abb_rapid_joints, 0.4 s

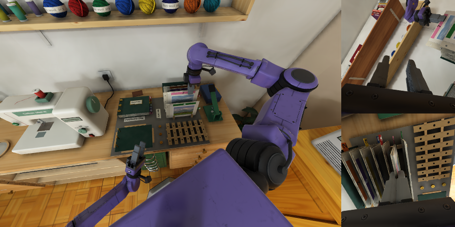R joints 126 75 58 106 -45 -110 -2, 467 -383 977, 0 0 -100, -91 40 0, 4. L joints 24 35 94 100 68 -83 -87, 351 -16 900, 42 -57 71, 42 -58 -70, 36. Torso joints 717. Base. Head -31 54. Camera 113 -38 1423, 50 -31 -81, -52 -85 0
T_ROB_R: MoveAbsJ [126.2,74.9,57.8,106.3,-45.0,-109.9,-1.8], vmax, fine, tool0;
T_ROB_R: g_MoveTo 3.7;
T_ROB_L: MoveAbsJ [23.9,35.4,93.8,99.5,68.1,-82.9,-87.2], vmax, fine, tool0;
T_ROB_L: g_MoveTo 36.0;
Set_torso [716.6];
Set_base [0.0,0.0,0.0];
Set_head [-31.3,53.8];

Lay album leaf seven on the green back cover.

T_ROB_R: MoveAbsJ [135.2,64.9,60.9,98.7,-25.5,-124.9,9.1], vmax, fine, tool0;
T_ROB_R: g_MoveTo 0.0;
T_ROB_L: MoveAbsJ [23.9,35.4,93.8,99.4,68.1,-83.0,-87.1], vmax, fine, tool0;
Set_base [0.1,0.0,0.0];
